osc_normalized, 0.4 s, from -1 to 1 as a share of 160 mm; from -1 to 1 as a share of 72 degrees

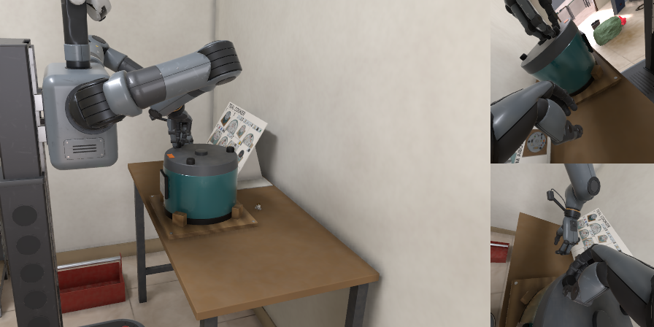R 356 154 235, -1 -1 -100, 61 79 -1, 18, tips 17 30 123, 25 65 125, 6 64 124, -13 42 57. L 410 330 114, 1 0 -100, -17 99 0, 29, tips 17 -24 123, 26 -70 125, 6 -69 124, -13 -40 67. Base. Camera 4 -1300 682, 36 87 -33, 93 -37 5

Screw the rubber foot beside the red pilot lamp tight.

[0.001, 0.000, 0.000, 0.001, -0.008, -0.604, 0.93, 0.000, 0.000, 0.000, 0.000, 0.000, 0.000, 0.000, 0.000, 0.000, 0.000, 0.000, 0.000, 0.000, 0.000, 0.000, 0.000, 0.000, 0.000, 0.39, 0.000, 0.000, 0.000, 0.000, 0.000, 0.000, 0.000, 0.000, 0.000, 0.000, 0.000, 0.000, 0.000, 0.000, 0.000]
